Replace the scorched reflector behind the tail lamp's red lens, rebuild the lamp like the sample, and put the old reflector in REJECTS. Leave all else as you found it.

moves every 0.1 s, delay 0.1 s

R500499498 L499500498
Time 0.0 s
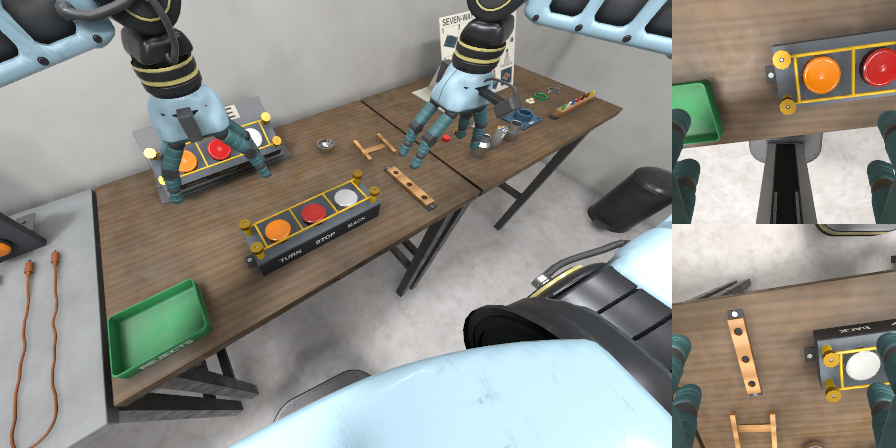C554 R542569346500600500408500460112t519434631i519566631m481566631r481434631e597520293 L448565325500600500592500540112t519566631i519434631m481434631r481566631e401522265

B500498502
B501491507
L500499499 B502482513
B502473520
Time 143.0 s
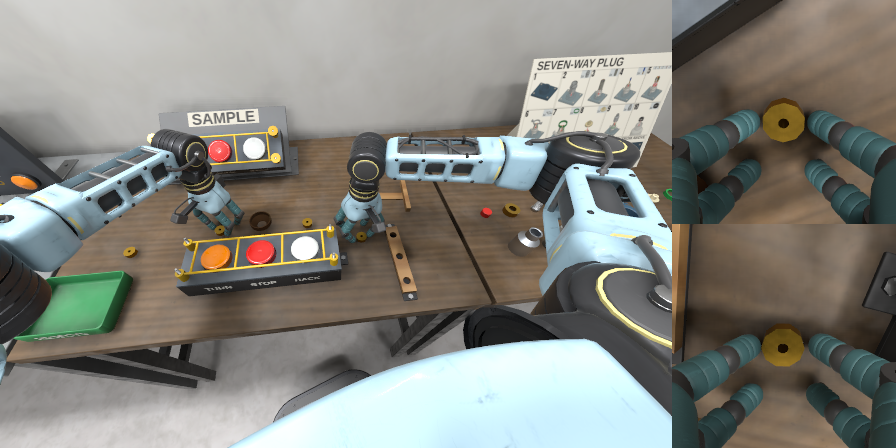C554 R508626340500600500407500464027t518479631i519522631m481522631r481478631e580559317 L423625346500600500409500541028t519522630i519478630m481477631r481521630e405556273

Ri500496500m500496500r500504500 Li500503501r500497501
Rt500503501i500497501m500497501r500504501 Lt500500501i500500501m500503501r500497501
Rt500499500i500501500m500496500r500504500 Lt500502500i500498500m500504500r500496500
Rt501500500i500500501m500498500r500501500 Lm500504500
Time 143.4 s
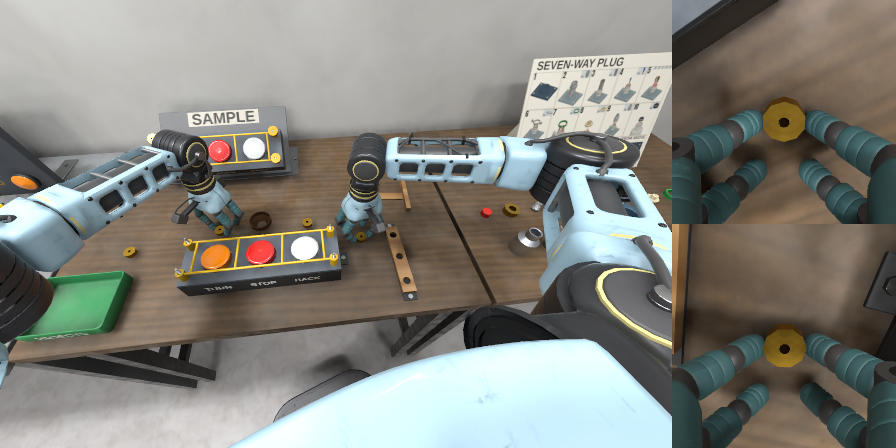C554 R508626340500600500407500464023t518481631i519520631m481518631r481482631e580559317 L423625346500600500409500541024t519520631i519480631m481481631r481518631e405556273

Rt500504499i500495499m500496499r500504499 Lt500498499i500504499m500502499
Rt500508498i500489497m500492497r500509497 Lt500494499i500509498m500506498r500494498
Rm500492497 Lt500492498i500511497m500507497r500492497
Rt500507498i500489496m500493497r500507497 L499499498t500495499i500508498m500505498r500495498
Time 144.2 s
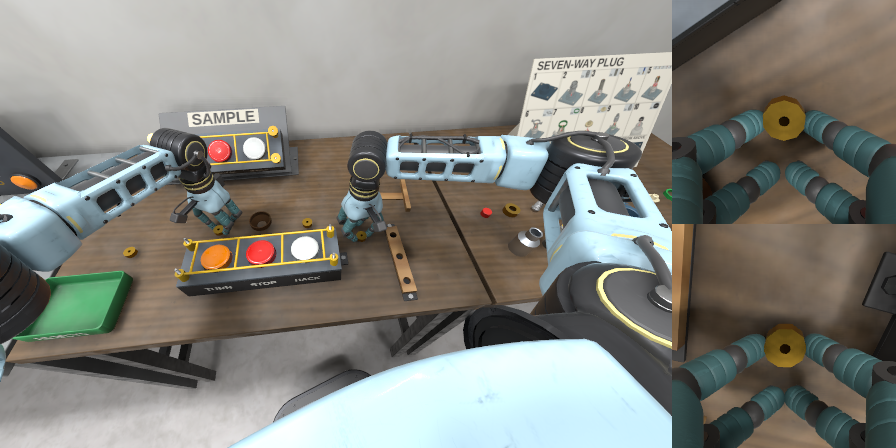C554 R508624340500600500407500462020t519483631i519519631m481508628r481493628e581559317 L423624346500600500408500540021t519518631i519481631m481490628r481509628e404556273

R499453497500442500500 L499441494500474500500r500499499
R498447494500431500500e500481502 L498433488500469500500t500494498r500499499
R494447486500426500500 L494436474500467500500m500501500
R490451478501423499500 L491444459500466500500
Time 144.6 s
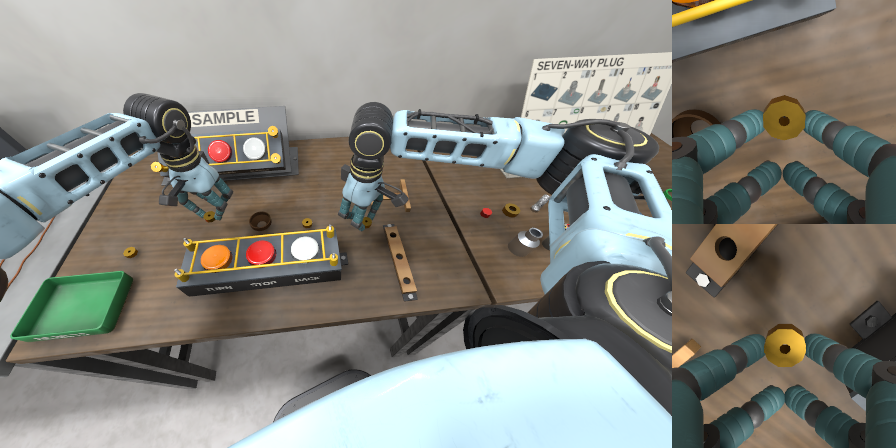C554 R507608339499600500455499411020t519483631i519519631m481508628r481493628e581554317 L423604343499600500400499509020t519518631i519482631m481491628r481507628e399545270

R484460467501422499500 L487461443500465499500
R481470458500422499500 L484477433499465499500
R478482452500422499500e482493511 L483491427499465499500
R477491449500422500500 L484501428499466499500e461497446
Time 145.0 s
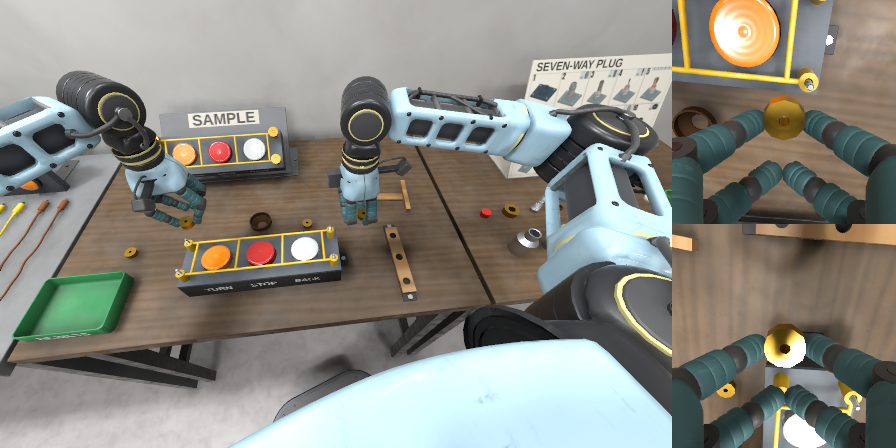C554 R502597327500600500539500408020t519483631i519519631m481508628r481493628e577551320 L418594325500600501404500471020t519518631i519482631m481491628r481507628e384540255

R477497448500423500500 L488514441499470499500
R478501449500424500500 L493523460498475499500
R482509458499432500500 L497522477498483499500
R488516470499442500500 L499515490
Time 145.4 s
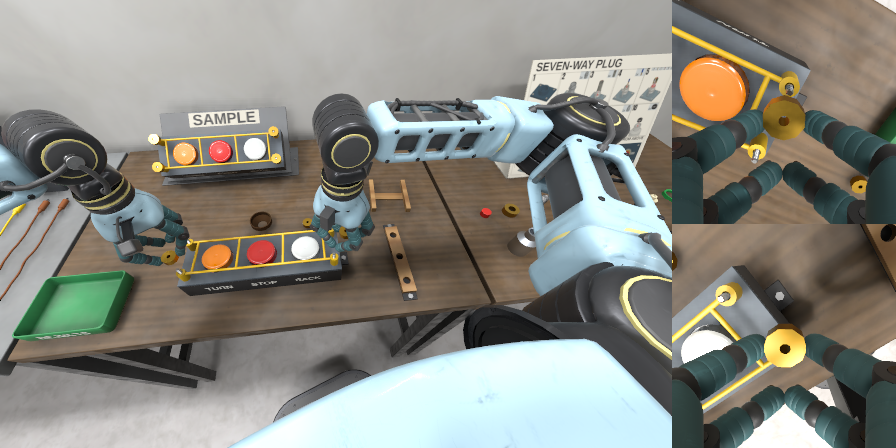C554 R494597312500600501594500467020t519483631i519519631m481508628r481493628e569550324 L415600310500600501417501444020t519518631i519482631m481491628r481507628e376541244

R493515483499461500500
R498510491
hold
hold
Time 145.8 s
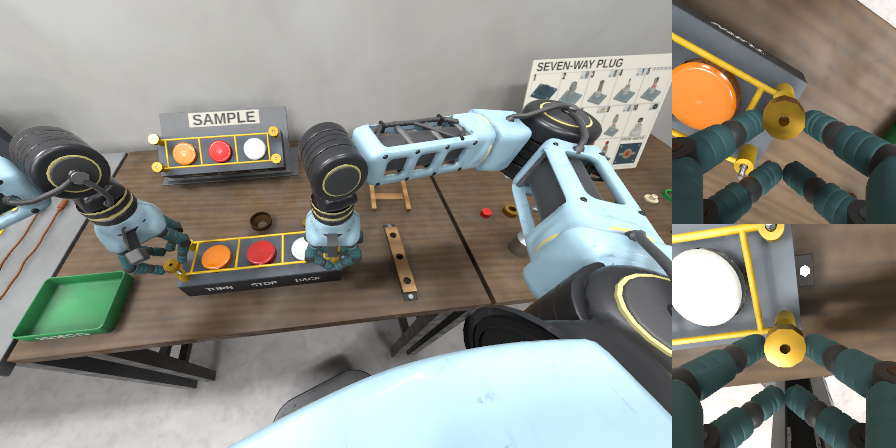C554 R492601308500600500600500499020t519483631i519519631m481508628r481493628e567553325 L415601309500600500419500442020t519518631i519482631m481491628r481507628e376542243

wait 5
R501500499 L501499499
hold
hold
R501505499 L501504500
R501509499 L500509500
